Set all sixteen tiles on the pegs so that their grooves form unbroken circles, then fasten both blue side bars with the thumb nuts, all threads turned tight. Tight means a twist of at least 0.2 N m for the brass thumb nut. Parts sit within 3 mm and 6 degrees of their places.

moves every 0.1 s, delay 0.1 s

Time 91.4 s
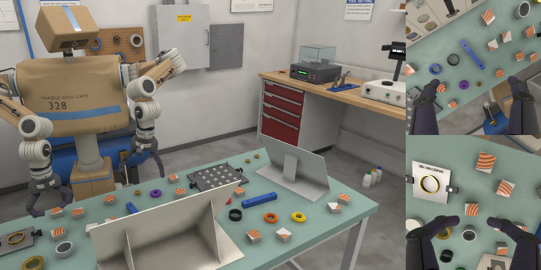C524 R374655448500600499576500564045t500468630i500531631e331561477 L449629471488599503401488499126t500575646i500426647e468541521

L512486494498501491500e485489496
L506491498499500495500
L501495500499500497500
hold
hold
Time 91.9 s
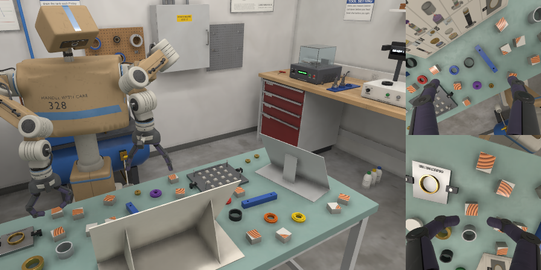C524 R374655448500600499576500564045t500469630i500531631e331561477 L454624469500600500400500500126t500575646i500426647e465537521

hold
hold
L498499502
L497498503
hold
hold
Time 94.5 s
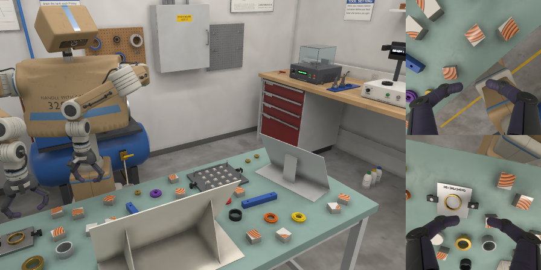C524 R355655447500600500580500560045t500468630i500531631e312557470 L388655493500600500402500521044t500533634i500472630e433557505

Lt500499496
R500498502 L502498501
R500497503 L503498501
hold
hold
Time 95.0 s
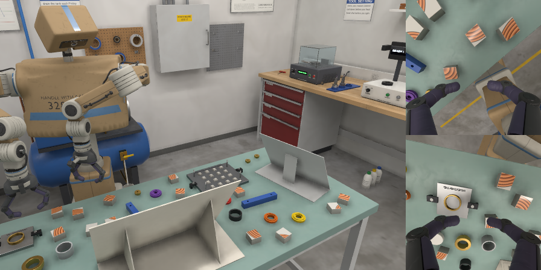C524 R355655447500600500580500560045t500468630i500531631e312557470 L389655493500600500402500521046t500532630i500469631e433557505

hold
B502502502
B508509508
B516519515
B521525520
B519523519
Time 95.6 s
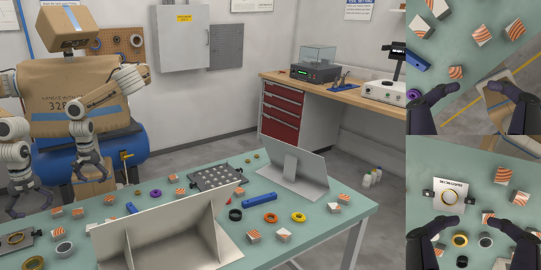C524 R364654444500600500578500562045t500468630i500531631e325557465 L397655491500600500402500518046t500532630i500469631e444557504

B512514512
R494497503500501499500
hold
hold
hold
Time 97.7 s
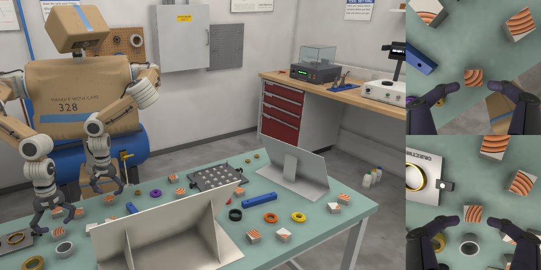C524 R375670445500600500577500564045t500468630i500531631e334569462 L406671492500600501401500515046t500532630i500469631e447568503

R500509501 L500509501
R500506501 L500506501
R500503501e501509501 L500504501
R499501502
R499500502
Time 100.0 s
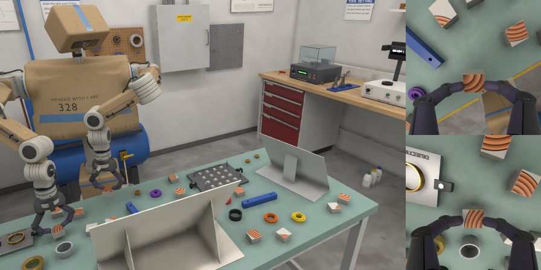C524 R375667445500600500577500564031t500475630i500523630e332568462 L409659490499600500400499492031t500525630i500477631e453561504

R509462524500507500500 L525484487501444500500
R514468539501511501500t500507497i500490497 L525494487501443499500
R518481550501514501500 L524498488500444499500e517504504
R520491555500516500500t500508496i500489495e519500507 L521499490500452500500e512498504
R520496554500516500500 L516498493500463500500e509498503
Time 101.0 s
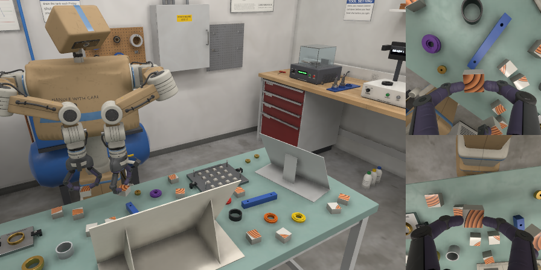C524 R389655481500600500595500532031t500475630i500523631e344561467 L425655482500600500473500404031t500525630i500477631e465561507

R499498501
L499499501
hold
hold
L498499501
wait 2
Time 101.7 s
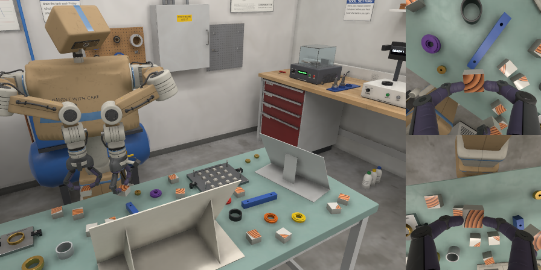C524 R389655482500600500595500532031t500475630i500523631e343561467 L424655482500600500473500404031t500525630i500477631e464561507

hold
B500502501
B500509502
B500518504
B500527507
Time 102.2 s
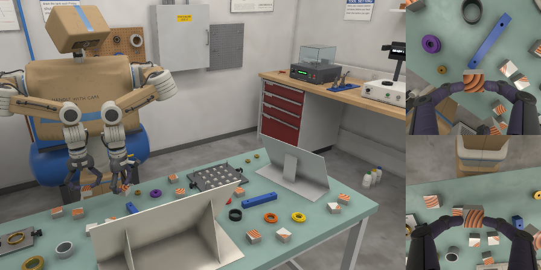C524 R391655482500600500595500533031t500475630i500523631e348561468 L426655482501600500473500404031t500525630i500477631e468561509

B500536509
B501545511
B501552513
B500558515
B499562516
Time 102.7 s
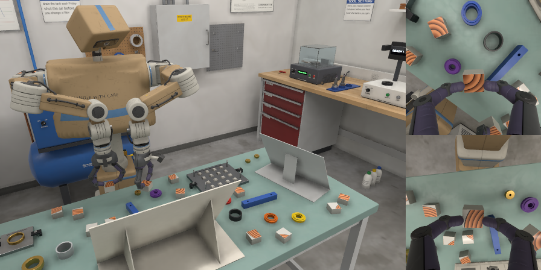C524 R416655490500600500593500536031t500475630i500523631e375561475 L451655492500600500477500403031t500525630i500477631e494561521

B500568517
B500569517
B500570517
B500570518
Lt500492497i500512494 B500567517
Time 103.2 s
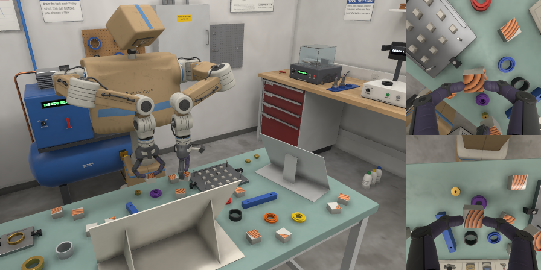C524 R459655507500600500590500543031t500475630i500523631e415561488 L494655512500600500484500401031t500525630i500477631e531561541

L498498501 B500565516
B500560515
B500554514
B500548512
B500540510
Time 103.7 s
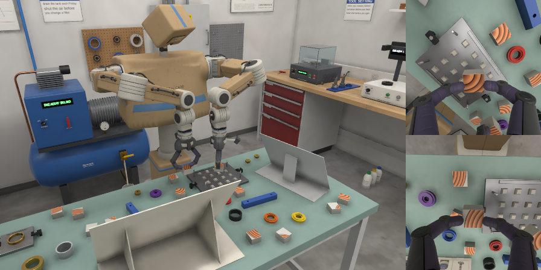C524 R488655521500600500588500547031t500475630i500523631e448561501 L523655527500600500489500401031t500525631i500477631e560561560

B500531508
B500523505
B500512503
hold
hold
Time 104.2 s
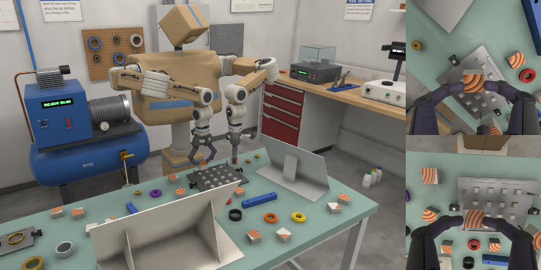C524 R501655528500600500587500549031t500475630i500523631e458561505 L535655535500600500491500400031t500525631i500477631e569561566

hold
hold
hold
hold
hold
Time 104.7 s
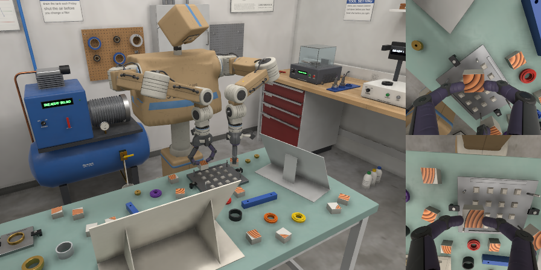C524 R500655528500600500587500549031t500475630i500523631e458561505 L535655534500600500491500400031t500525631i500477631e570561567

hold
hold
hold
hold
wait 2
R500506503
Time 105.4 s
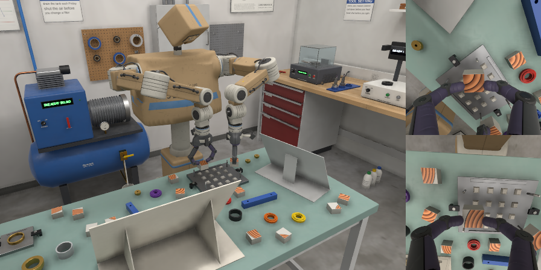C524 R500655528500600500587500549031t500475630i500523631e458561505 L535655534500600500491500400031t500525631i500477631e570561566

R501513505
R501515505
R501514504
R500513503
R499513502
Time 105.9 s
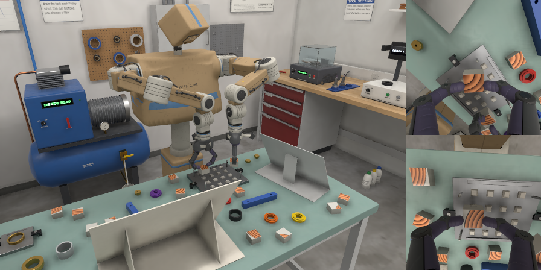C524 R501663529499600500587500549031t500475630i500523631e461567507 L535655534500600500491500400031t500525631i500477631e570561566

R499511501
R499510501
R499509501
R499507501
R499504501
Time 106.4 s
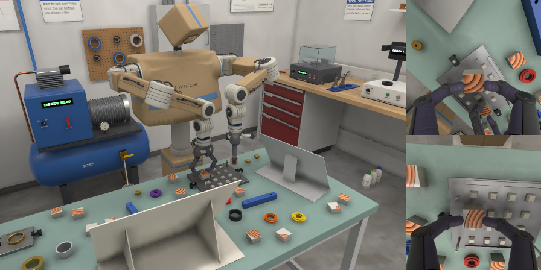C524 R501669530500600500587500549031t500475630i500523631e461571508 L535655534500600500491500400031t500525631i500477631e570561566

R499502501
hold
hold
hold
R499498501500501500500t500504498i500494497
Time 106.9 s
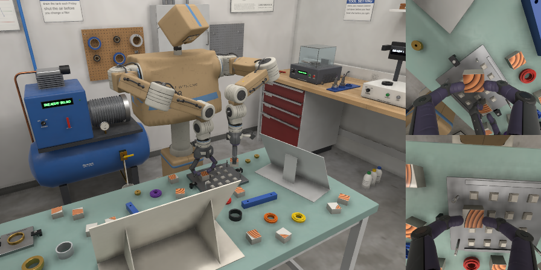C524 R501670530500600500587500549031t500475630i500523631e461572508 L535655534500600500491500400031t500525631i500477631e570561566

Rt500500499i500499500
Rt500498500i500502500
Rt500495500i500505500
Rt500493500i500509500
R499497500t500495500 L499498501500498500500
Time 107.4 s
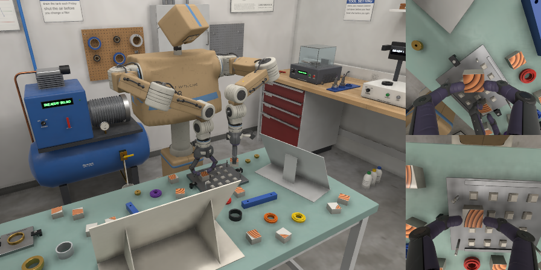C524 R501670530500600500588500548040t500471630i500527631e461572508 L535655534500600500491500400031t500525631i500477631e570561566

R499493500i500504499 L496498500500486500500
R498487500500499500500 L493499499500471500500e495501497
R496477498500497500500 L490499498500456500500e493501496
R491470492500493500500 L488498498500447500500e489499495
R479471476500482500500 L487498498500443500500e490501495
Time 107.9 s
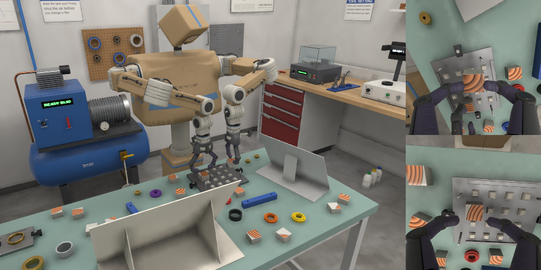C524 R500661528500600500585500553046t500468630i500531631e459565505 L532655533500600500549500413031t500525631i500477631e567561565

R467478461500472500500 L487498497500442500500e490500495
R460487453500466500500 L487499497500442500500e489502495
R459494452500464500500 L488498498500443500500e490500496
R459498452500463501500e459487485 L489498498500444500500e490501495
R459499452500463501500e461488489 L490498499500448500500e489500495
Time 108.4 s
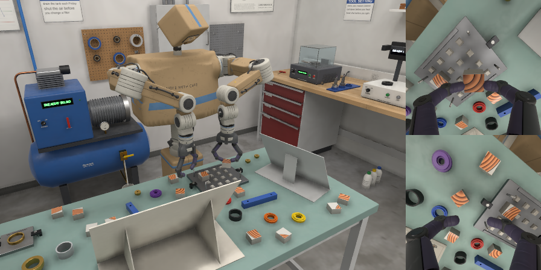C524 R480655503500600500539500592046t500468630i500531630e436555493 L525655531500600500600500501031t500525631i500477631e562562562

R459498450499462500500e460493490 L491498499500457500500e491501497
R459499451499462500500e459503491 L494499500500469500500
R462498454499464500500e466507494 L497498500500483500500
R464499457499467501500e471508496
R470499465499473501500e481507498
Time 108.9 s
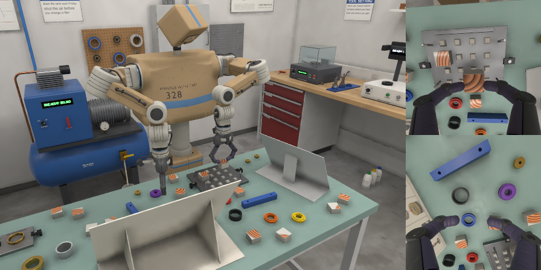C524 R459655476500600500474500596046t500468630i500531630e415555489 L522655530500600500588500548031t500525631i500477631e559563561

R479498476499480500500e487506499
R490498488499489500500e494505499 L501499503
R497498497e501505499
Re504501500
hold
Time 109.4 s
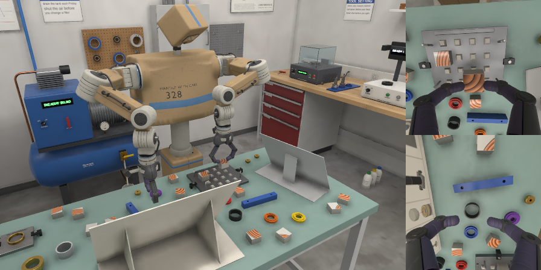C524 R454655469500600500456500590046t500468630i500531630e411556489 L522655530500600500588500548031t500525631i500477631e560563561

hold
L500498501
hold
hold
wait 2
R501498502500499500500
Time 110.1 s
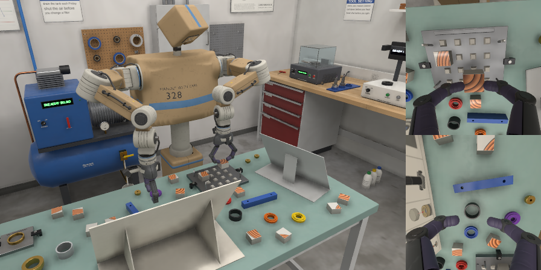C524 R454655469500600500456500590046t500468630i500531630e411556489 L522655530500600500588500548031t500525631i500477631e559563561

L502498502
R501498502
hold
R501499502
hold
L500500502
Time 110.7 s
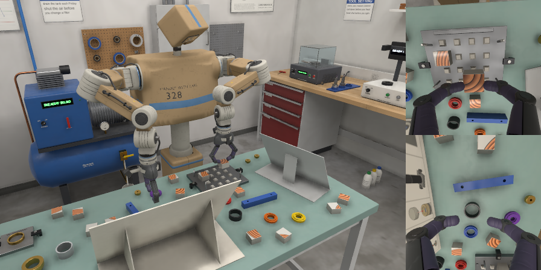C524 R454655469500600500456500590046t500468630i500531630e411556489 L523655530500600500588500548031t500525631i500477631e560563562

R500498502 L500506502
L500513501
L500515501
L500514501
L500513501499501500500
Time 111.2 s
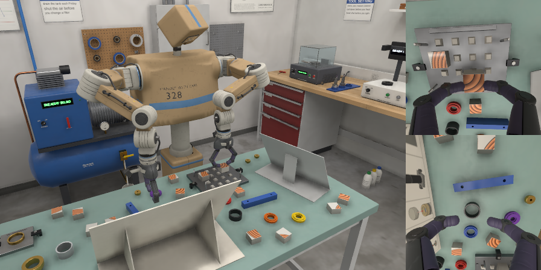C524 R454655469500600500456500590046t500468630i500531630e411556489 L523662530500600500588500548031t500525631i500477631e559567561

L501513501
L501512502
L500509502
L500508502
L500507502
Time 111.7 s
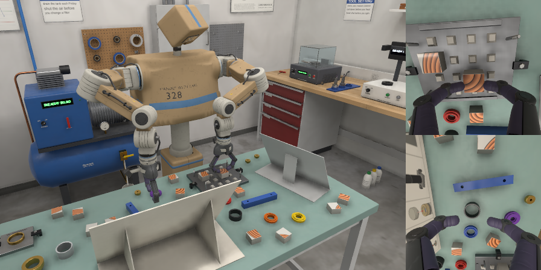C524 R454655470500600500456500590046t500468630i500531630e411556489 L523668530500600500588500547031t500525631i500477631e558572561

L501504502
L501502501
hold
L500500502
hold
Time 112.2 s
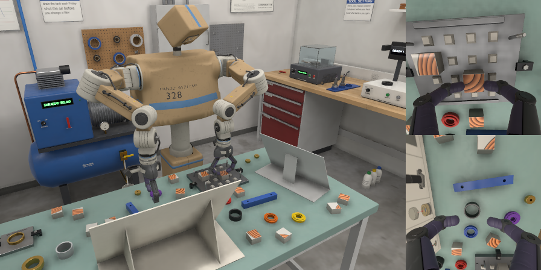C524 R454655470500600500456500590046t500468630i500531630e411556489 L523670530500600500588500547031t500525631i500478631e558573561

hold
Lt500494497i500509496
L500497502t500498499i500503499
Lt500501500i500499500
Lt500504500i500497500
Lt500506500i500494500
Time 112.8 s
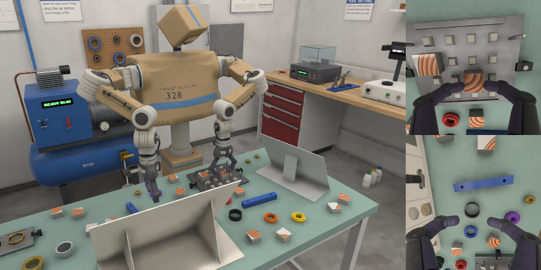C524 R454655470500600500456500590046t500468630i500531630e411556489 L523670530500600500588500547033t500526631i500477631e558573561

L501498501t500506500i500492500
L501494501
L501488501
L501478501500502500500
L502471500500508500500t500499500
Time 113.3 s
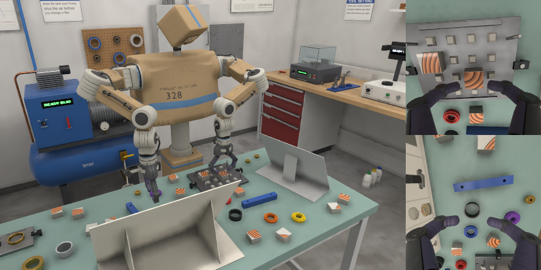C524 R454655470500600500456500590046t500468630i500531630e411556489 L523665530500600500589500546047t500532631i500469631e559570561

L506471497500525500500e501473501
L511475494500543500500e500471502
L514484492501553500500e497477501
L514493492501554500500
L514497490500555500500
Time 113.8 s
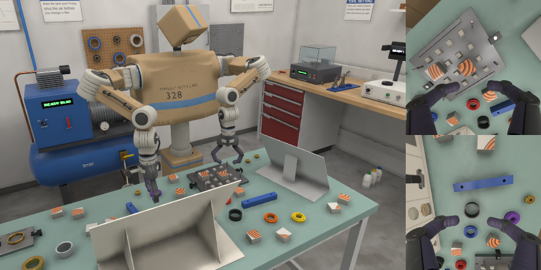C524 R454655470500600500456500590046t500468630i500531630e411556489 L529655525500600500593500463046t500531631i500469631e559557562

L514499491499556500500
L514498491499554500500
L515498492500555500500
L515498491500555500500e497500499
L514499491499556500500e501506499
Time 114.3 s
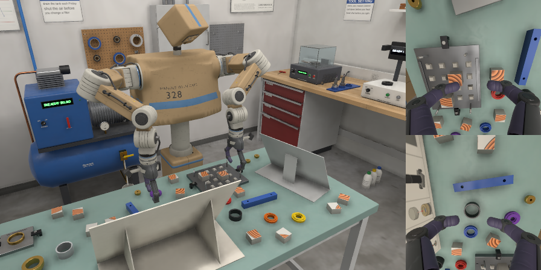C524 R454655470500600500456500590046t500468630i500531630e411556489 L536655520500600501527501404046t500531631i500469631e557553562

L514499491499555500500e502508499
L514499491499555500500e501508499
L514499492499553500500e498508498
L513499493499548499500e498509498
L510498495499539499500e497507498
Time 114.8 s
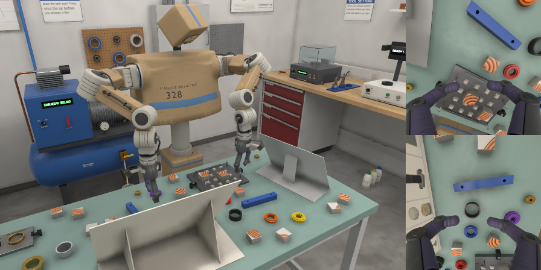C524 R454655469500600500456500590046t500468630i500531630e411556489 L543655515500600500436500423046t500531631i500469631e558557562

L507499497500529500500e497507498
L504498499500516500500
hold
hold
hold
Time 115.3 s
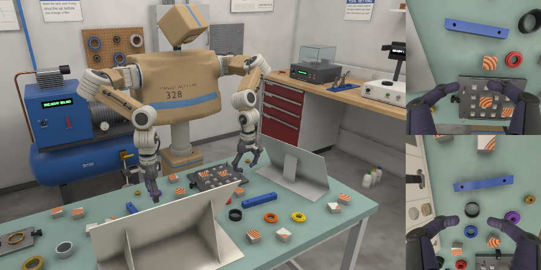C524 R454655470500600500456500590046t500468630i500531630e411556489 L545655514500600500418500443046t500531631i500469631e558558561

B501496497
B505486489
B509471477
B512458467
B514450462
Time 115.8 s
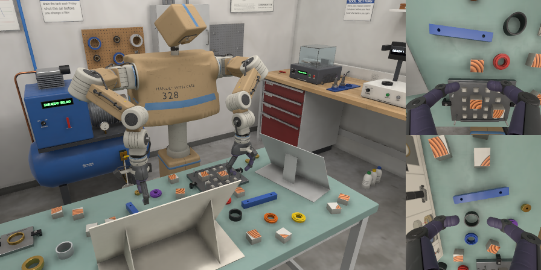C524 R439655463500600500461500592046t500468630i500531630e396556484 L532655501500600500414500448046t500531631i500469631e547558548

B515448460
B514451462
B511462470
B507476481
hold
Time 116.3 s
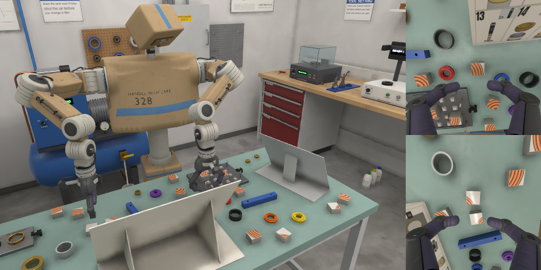C524 R405655451501600500472500596046t500468630i500531630e367556478 L502655478501600500409501459046t500531631i500469631e525557523

hold
hold
hold
hold
hold
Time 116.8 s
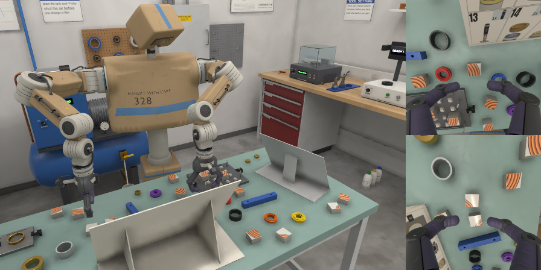C524 R405655451500600500473500596046t500468630i500531630e366556478 L502655478500600500409500459046t500531631i500469631e523558523

hold
hold
R501498502
hold
hold
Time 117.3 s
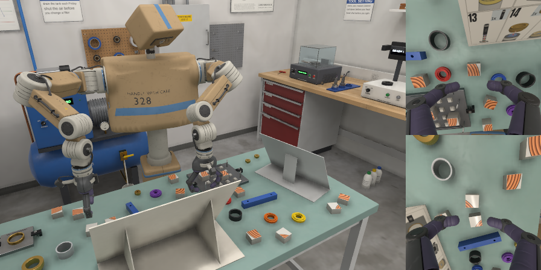C524 R405655451500600500473500596046t500468630i500531630e366556478 L502655478500600500409500459046t500531631i500469631e524558523

hold
hold
hold
R498511499500499500500 L500513502
R495525497500498500500e502523497 L499526502
R495529498500498500500e503527497 L499529502500499500500
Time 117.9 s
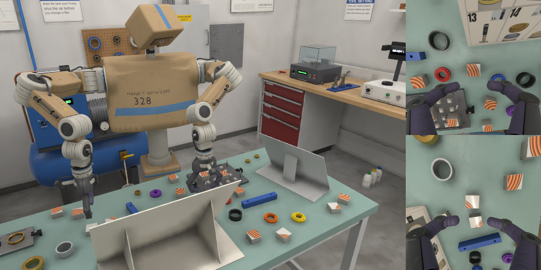C524 R404659451500600500472500596046t500468630i500531630e366560477 L502659478500600500409500459046t500531631i500469631e522562522

R497525500 L500526502e495528499
R499520501 L501521502e496526500
R500516502 L501517503e495522500
R501510501 L500511502
R500507502 L500508502
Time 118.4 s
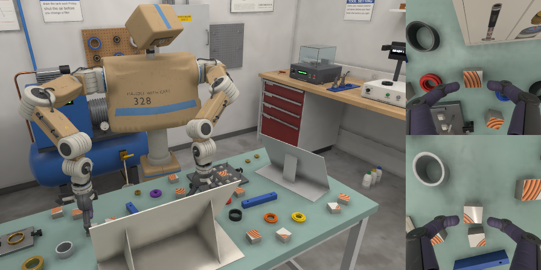C524 R403671450500600500470500595046t500468630i500531630e368568477 L501671478500600500409500458046t500531631i500469631e521573522

R500505502 L501506502
R501504502 L501504502
L501501502
hold
R500498501
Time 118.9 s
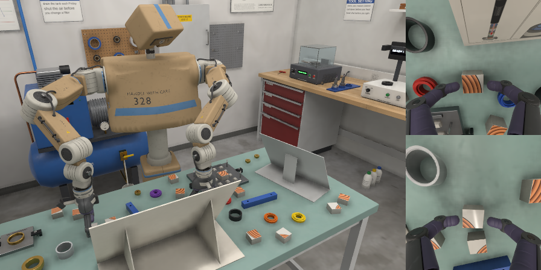C524 R403674450500600500470500595046t500468630i500531630e368570477 L502674478500600500409500458046t500531631i500469631e520575522

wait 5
R499498502 L500499503
hold
hold
hold
Rt500504500i500495500 L501498502t500497500i500505500
hold
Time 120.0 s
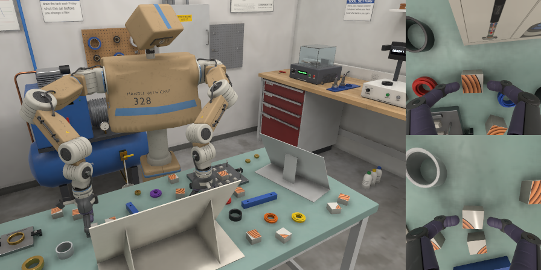C524 R402674450500600500470500595046t500468630i500531630e368570477 L501674478500600500409500458046t500531631i500469631e520575522

Ri500495500 Lt500496500i500505500
Rt500506500i500495500 Lt500494500i500505500
Rt500505500i500495500 Li500505500
Ri500495500 Li500502500
Rt500498500i500499500 Lt500502499i500501499
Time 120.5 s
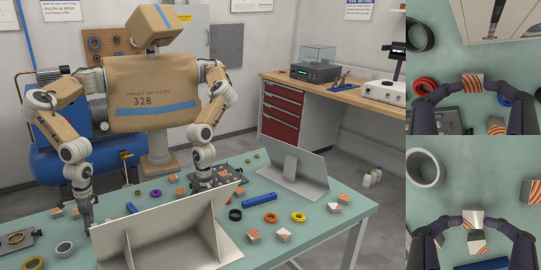C524 R403674450500600500470500595032t500475630i500524631e368570477 L501674478500600500409500458032t500525631i500476631e520575522

Rt500500498i500496498 Lt500500498i500505497
Rt500502498i500495498 Lt500498498i500507497
Rt500503499i500494498
Rt500504499 Lt500496499i500507498
Rt500505499i500493498
R500495501i500492497 L500496502t500495498i500508497
R500490501t500506498i500491497 L500491502t500494498i500510497
R501481502t500507497i500490496 L501484502
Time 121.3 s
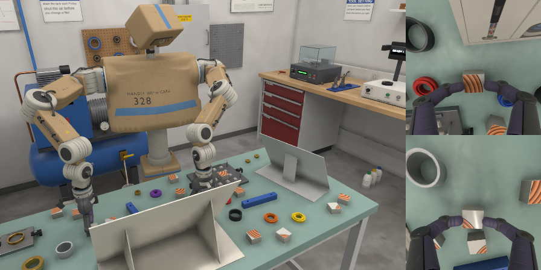C524 R402673449500600500470500595031t500474630i500522630e368569477 L501673478500600500409500458031t500526630i500477630e520574522

R502470503 L501477503t500492497i500511495
R509464511t500508497i500488495 L498469506500493500500
R521463525 L493462510500481500500
R531471538500499501500 L488467514500468500500
R537482546e520490497 L483477519501457501500
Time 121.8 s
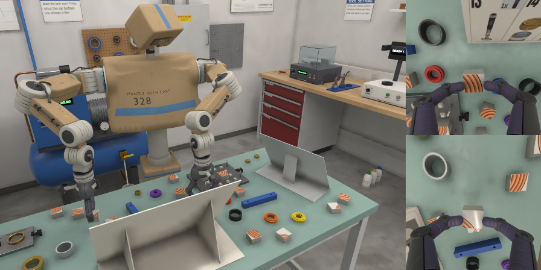C524 R408658456500600500470501595031t500475631i500522631e367559477 L499659480500600499419500442031t500525630i500478631e526564523

R540492549501499500500e529496496 L480489521501451501500e500499501
R542497551501499500500e535500497 L479495521501449500500e494497498
R541499552e541504498 L479498520501450500500e492497499
R541498551501499500500e545504500 L481498519500453500500e492498500
R542498551e549505504 L483499517500459500500e492498499
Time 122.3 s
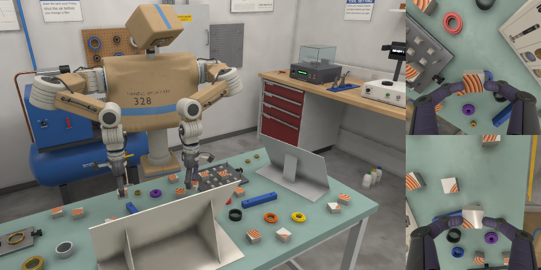C524 R429655482500600499469501595031t500475631i500522631e386559477 L488655490500600500493500400031t500525630i500478631e525562522

R542499551e551505508 L487498513501469501500e492500499
R540499550501499500500 L493498508501480501500e496503500
R538498546 L498499505e499503500
R532498540 L500499502500498500500e498501500
R525498532 L500498501
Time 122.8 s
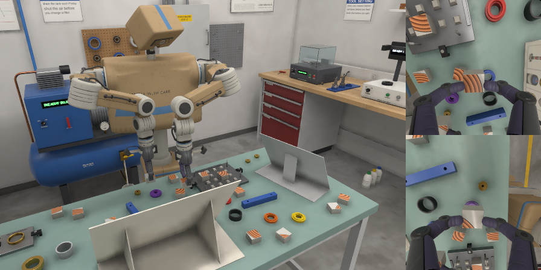C524 R450655508499600500467500594031t500475631i500522631e413561484 L483655494500600500533500406031t500525630i500478631e523562522

R515499521500499499500
R506499509
hold
hold
hold
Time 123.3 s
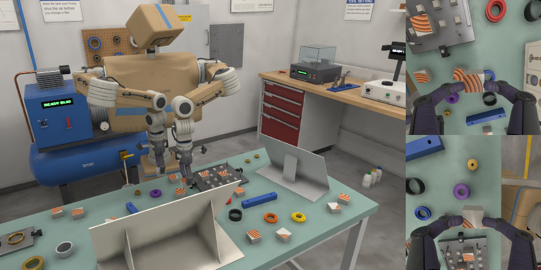C524 R455655515500600500466500594031t500475631i500522631e418562487 L483655494500600500533500406031t500525630i500478631e523563522

hold
hold
R499499501 L499499501
hold
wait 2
B500503502
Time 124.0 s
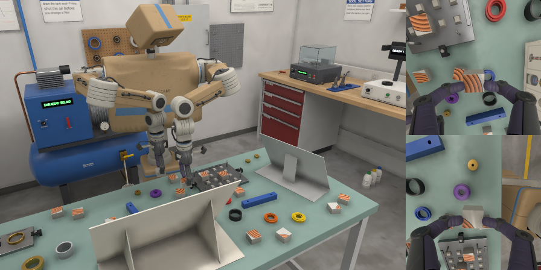C524 R455655515500600500466500594031t500475631i500522631e417562487 L483655494500600500533500406031t500525630i500478631e523563522

B498514510
B496529520
B494541528
B492550534
B491553536
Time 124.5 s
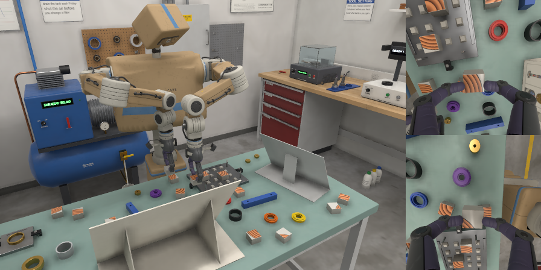C524 R475655524500600500459500591031t500475631i500522631e440562494 L505655505500600500540500408031t500525630i500478631e542563537

Li500512494 B492550534
B494541528
B496529520
B498514509
hold
